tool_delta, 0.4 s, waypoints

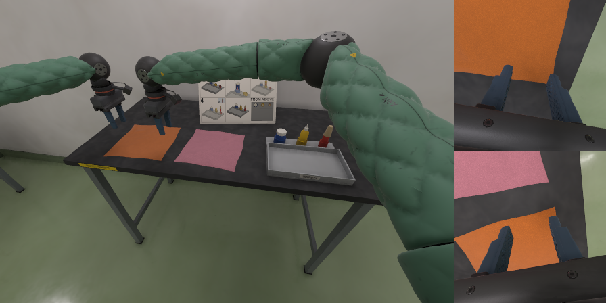R -239 375 597, 1 100 0, -21 1 -98, 47. L -443 375 641, 1 100 0, -20 0 -98, 44. Base. Camera 513, 1 64 77, 100 -1 0

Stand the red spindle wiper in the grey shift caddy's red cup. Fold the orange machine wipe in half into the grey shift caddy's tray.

R503498500500500500500 L503498500500500500500 B499516528
